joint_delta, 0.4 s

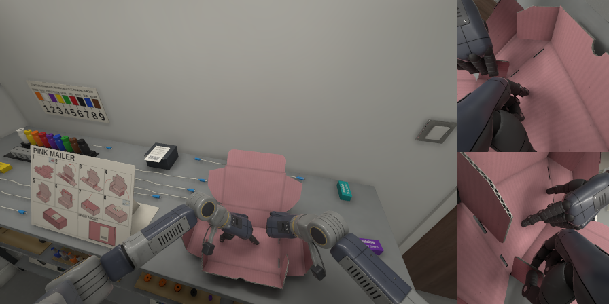R joints 52 42 -87 95 44 -55 -67, 521 -114 906, 60 -19 -78, 2 97 -22, 0, tips 19 38 106, 19 52 109, 7 45 63, -10 42 57, -22 41 52. L joints 32 42 -77 78 64 -60 -55, 482 22 862, 14 2 -99, -8 100 1, 73, tips 13 12 122, 16 -109 122, 7 -44 74, -10 -40 66, -21 -39 59. Torso joints 660. Base. Head 7 38. Camera 113 11 1535, 78 10 -61, 13 -99 0

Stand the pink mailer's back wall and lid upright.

R520479473494483507492500t502523484i506477479m500500500r500500500l500501499 L503491501484506511484485t506496502i498503500m500500500r500500500l500500500 T499 B500500500
